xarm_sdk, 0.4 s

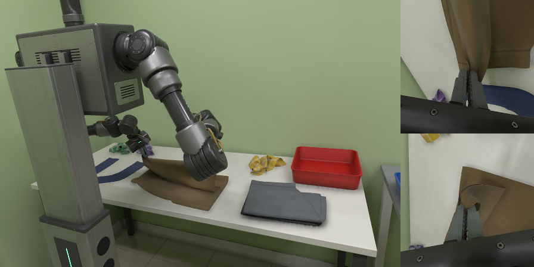R 342 -311 177, 54 1 -84, -75 -45 -49, 4. L 405 63 130, 45 -1 -89, -76 52 -39, 5. Base. Camera -682 -768 636, 86 41 -30, 40 -91 -8
right.set_servo_cartesian([341.6, -311.1, 176.9, -149.6, -13.6, -66.9])
right.set_gripper_position(32)
left.set_servo_cartesian([405.1, 62.9, 129.6, -156.3, 13.2, -118.4])
left.set_gripper_position(39)
base.move(0.0, 0.0, 0.0)

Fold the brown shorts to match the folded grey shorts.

right.set_servo_cartesian([381.4, -315.5, 203.9, -154.3, -17.1, -57.9])
right.set_gripper_position(44)
left.set_servo_cartesian([431.5, 63.5, 147.5, -160.8, 15.9, -128.5])
left.set_gripper_position(0)
